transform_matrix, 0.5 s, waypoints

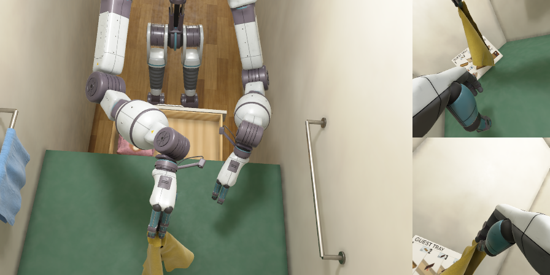R 986 -83 1290, 69 -17 -70, 68 -18 71, 0, tips 16 45 154, 30 58 153, 6 66 155. L 754 155 990, 16 -8 -98, -90 41 -18, 70, tips 21 -13 153, 30 -103 155, 6 -103 155. Base. Camera 1246 -87 2385, -45 13 -88, 6 99 11
right matrix: 0.245 0.679 0.692 0.986 0.969 -0.175 -0.172 -0.083 0.005 0.713 -0.701 1.290; gripper: 0.000; thumb: 0.016 0.045 0.154; index: 0.030 0.058 0.153; middle: 0.006 0.066 0.155
left matrix: -0.414 -0.895 0.162 0.754 -0.910 0.407 -0.076 0.155 0.002 -0.179 -0.984 0.990; gripper: 0.070; thumb: 0.021 -0.013 0.153; index: 0.030 -0.103 0.155; middle: 0.006 -0.103 0.155
base: 0.000 0.000 0.000

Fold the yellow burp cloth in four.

right matrix: 0.246 0.679 0.692 0.986 0.969 -0.176 -0.172 -0.083 0.006 0.713 -0.701 1.290; thumb: 0.024 0.075 0.142; index: 0.028 0.044 0.147; middle: 0.007 0.055 0.150
left matrix: -0.414 -0.895 0.164 0.754 -0.910 0.407 -0.076 0.155 0.001 -0.181 -0.984 0.990; thumb: 0.021 -0.012 0.153
